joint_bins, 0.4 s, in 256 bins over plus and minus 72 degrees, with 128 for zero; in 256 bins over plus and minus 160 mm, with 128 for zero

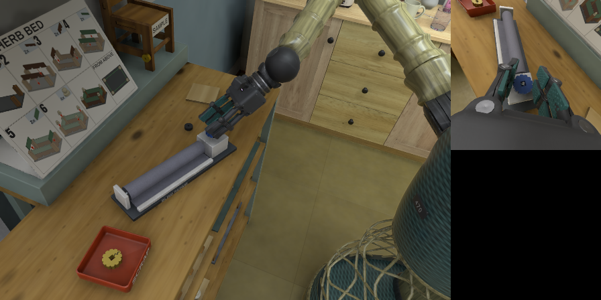R joints 135 59 49 131 61 43 64, 708 -192 101, 71 29 -64, 38 -92 0, 38. Torso joints 469. Camera 710 479 686, -4 -70 -71, -100 -1 8

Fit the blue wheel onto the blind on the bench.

127 128 128 128 127 128 129 73 128
